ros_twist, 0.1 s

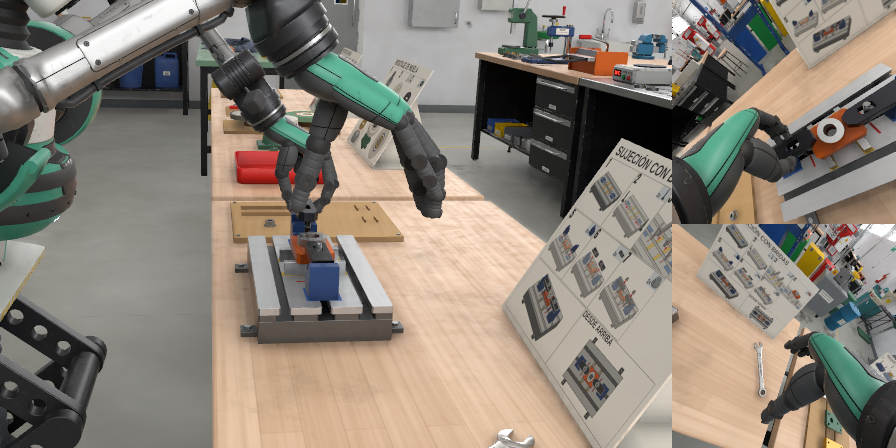R 468 -400 258, 0 1 -100, 100 0 0, 96, tips 15 -12 123, 21 106 124, 4 106 125, -13 107 122, -28 104 102. L 471 126 119, -1 0 -100, -100 -3 1, 24, tips 16 -29 124, 25 -68 125, 5 -68 125, -10 -43 56, -22 -42 51. Base. Camera 340 -1105 437, 14 95 -27, 99 -14 4

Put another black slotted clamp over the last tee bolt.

right_twist: {linear: {x: 0.000, y: 0.000, z: 0.000}, angular: {x: 0.00, y: 0.00, z: 0.00}}
right_gripper: {position: 0.096}
right_thumb: {thumb_x: 0.000, thumb_y: 0.000, thumb_z: 0.000}
right_index: {index_x: 0.000, index_y: 0.000, index_z: 0.000}
right_middle: {middle_x: 0.000, middle_y: 0.000, middle_z: 0.000}
right_ring: {ring_x: 0.000, ring_y: 0.000, ring_z: 0.000}
right_little: {little_x: 0.000, little_y: 0.000, little_z: 0.000}
left_twist: {linear: {x: 0.011, y: 0.012, z: -0.002}, angular: {x: 0.00, y: 0.00, z: 0.00}}
left_gripper: {position: 0.009}
left_thumb: {thumb_x: 0.000, thumb_y: 0.000, thumb_z: 0.000}
left_index: {index_x: 0.000, index_y: 0.000, index_z: 0.000}
left_middle: {middle_x: 0.000, middle_y: 0.000, middle_z: 0.000}
left_ring: {ring_x: 0.000, ring_y: 0.000, ring_z: 0.000}
left_little: {little_x: 0.000, little_y: 0.000, little_z: 0.000}
cmd_vel: {linear: {x: 0.000, y: 0.000}, angular: {z: 0.00}}
